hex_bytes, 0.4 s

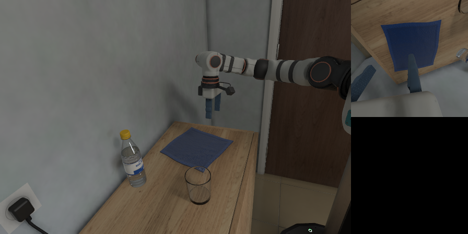R 85 409 738, -10 98 -15, -46 -18 -87, 96. Camera 556, -6 48 88, 99 12 0

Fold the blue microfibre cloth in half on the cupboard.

66A4D9B989E4836A4D000
